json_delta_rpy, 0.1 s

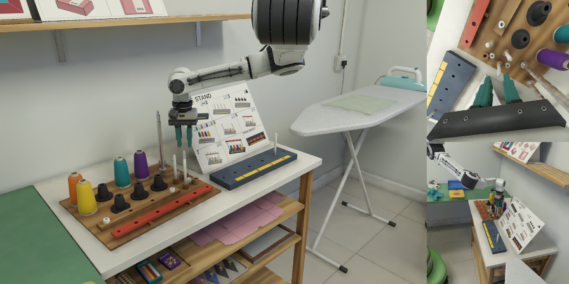R 742 -308 949, 0 0 -100, 93 37 0, 26. Base. Camera 176 641 1396, 40 -84 -38, -91 -42 -2

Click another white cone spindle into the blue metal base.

{"arm": {"position": {"x": 0.0, "y": 0.8, "z": 0.6}}}
